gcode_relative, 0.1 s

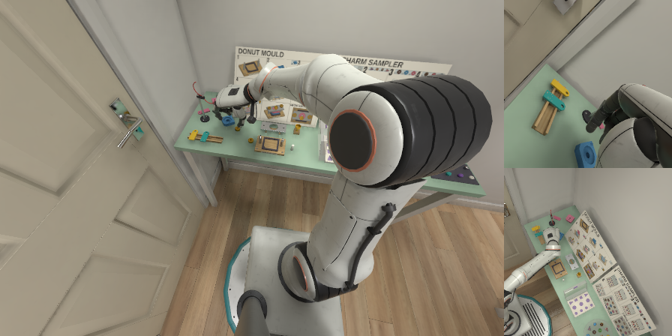R 585 343 75, 26 13 -96, 19 97 18, 46, tips 21 20 177, 21 112 178, 9 62 106, -14 57 94, -30 55 85. Base. Camera 11 167 584, 55 7 -83, 13 -99 0

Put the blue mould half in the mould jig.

G91 G1 X3.1 Y0.8 Z-1.1 A-0.9 B-1.9 C3.4 S45.4
